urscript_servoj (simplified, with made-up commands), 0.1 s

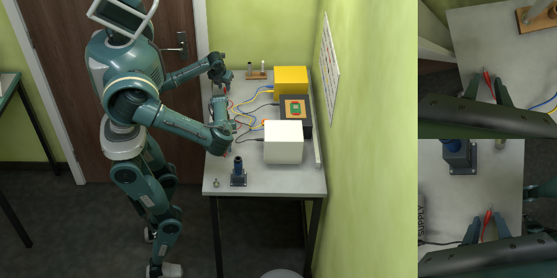R joints 60 16 -98 95 -123 97 -7, 357 -76 27, 1 -34 -94, -100 -3 0, 32. L joints 4 5 5 104 -10 -96 47, 422 335 28, 19 27 -94, 81 -59 0, 32. Torso joints 477. Base. Camera 204 -1385 1376, 5 72 -70, 99 -13 -6
right: servoj([1.0471, 0.2735, -1.7131, 1.6538, -2.1489, 1.6947, -0.1222])
right: rq_move(181)
left: servoj([0.0727, 0.0867, 0.0912, 1.8220, -0.1732, -1.6762, 0.8185])
left: rq_move(181)
set_torso([0.477])
set_base([0.000, 0.000, 0.0000])

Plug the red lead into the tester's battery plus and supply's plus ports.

right: servoj([1.0293, 0.2634, -1.7272, 1.6209, -2.1687, 1.6663, -0.1300])
left: servoj([0.0613, 0.0835, 0.0906, 1.7901, -0.1755, -1.6317, 0.8267])
